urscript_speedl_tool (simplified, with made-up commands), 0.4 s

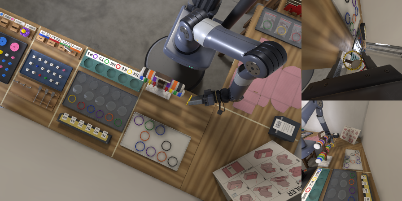R 221 981 67, -91 40 -13, -32 -86 -40, 61. Base. Camera 1108, -1 100 7, 100 1 0

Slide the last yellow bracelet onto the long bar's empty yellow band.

speedl(in_tool([-0.059, -0.001, 0.005, -0.12, 0.01, -0.31]), a=5)
rq_move(120)
set_base([0.000, 0.000, 0.000])
